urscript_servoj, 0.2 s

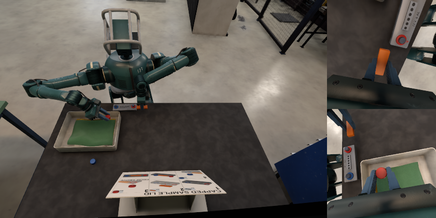R joints 126 82 -107 133 -59 69 -25, 328 -198 108, 13 55 -82, 97 -25 -1, 26. L joints 133 18 -108 122 -55 68 -14, 288 23 79, 0 -1 -100, -97 25 0, 24. Torso joints 253. Base. Camera 905 -96 863, -56 25 -79, 33 94 6
servoj([2.1966, 1.4256, -1.8626, 2.3258, -1.0314, 1.1989, -0.4291]) # right
rq_move(194) # right
servoj([2.3188, 0.3141, -1.8916, 2.1357, -0.9633, 1.1832, -0.2461]) # left
rq_move(199) # left
set_torso([0.253])
set_base([0.000, 0.000, 0.0000])

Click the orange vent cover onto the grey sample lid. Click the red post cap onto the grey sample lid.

servoj([2.1963, 1.4311, -1.8625, 2.3261, -1.0313, 1.2004, -0.4332]) # right
rq_move(254) # right
servoj([2.3201, 0.3110, -1.8900, 2.1350, -0.9621, 1.1835, -0.2439]) # left
rq_move(255) # left
set_base([-0.001, -0.002, 0.0000])
